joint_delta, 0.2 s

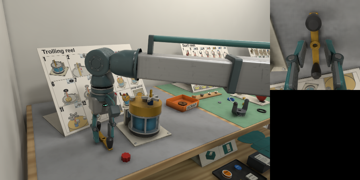R joints 42 91 195 195 0 -91 48, 678 -571 22, 0 0 -100, 100 0 0, 35. Torso joints 566. Base. Camera 846 -104 336, -48 -82 -32, -87 50 3

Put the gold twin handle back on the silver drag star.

R500496500500500504500500
